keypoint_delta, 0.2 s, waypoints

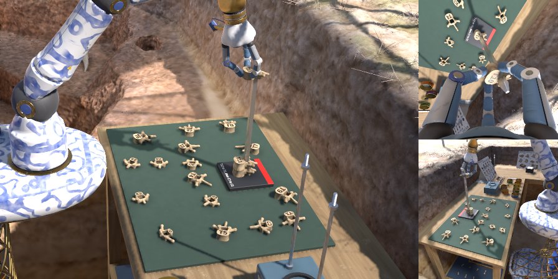R 140 756 1614, 24 97 6, 93 -25 25, 29, tips 0 -11 146, 25 14 146, -25 14 146. Base. Camera 1110, 3 52 86, 100 -6 0

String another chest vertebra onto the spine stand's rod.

R500548500513497504486504496t500509496i485492494m517492493 B500500500
